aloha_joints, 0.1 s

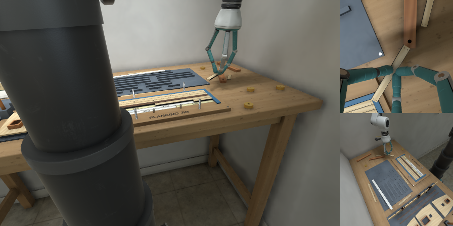R joints 34 90 -74 106 -104 46 -7, 316 -454 879, 9 3 -100, -88 -47 -10, 2, tips 0 -13 199, 5 3 199, -3 3 199. Torso joints 528. Base. Camera -207 -43 1070, 82 -31 -49, -39 -92 -6
[0.597, 1.572, -1.295, 1.856, -1.813, 0.808, -0.117, 0.01, 0.000, -0.013, 0.199, 0.005, 0.003, 0.199, -0.003, 0.003, 0.199, 0.528, 0.000, 0.000, 0.000]

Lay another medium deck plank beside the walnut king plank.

[0.599, 1.482, -1.270, 2.047, -2.060, 0.953, 0.393, 0.05, 0.000, 0.001, 0.194, -0.012, -0.007, 0.191, 0.013, -0.008, 0.190, 0.528, 0.000, 0.000, 0.000]
